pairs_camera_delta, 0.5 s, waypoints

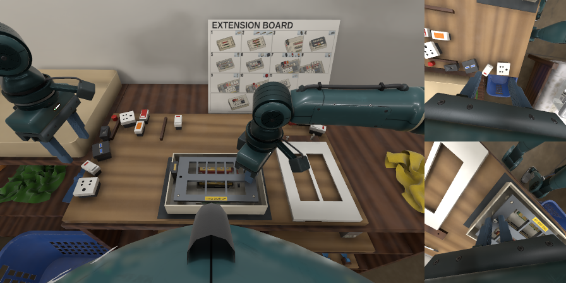R 96 79 499, -1 66 75, -60 59 -54, 16. L -298 8 447, 0 66 75, -10 74 -66, 58. Base. Head 0 49. Camera 506, 0 -66 -75

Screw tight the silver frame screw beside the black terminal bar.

R: position x=+0 y=+0 z=+0 rotation rx=+0.3 ry=+25.2 rz=+28.5 grip=-16 | L: position x=+0 y=+0 z=+0 | base forward=+0 left=+0 turn_left=+0.0 | head pan=-0.1 tilt=+0.0
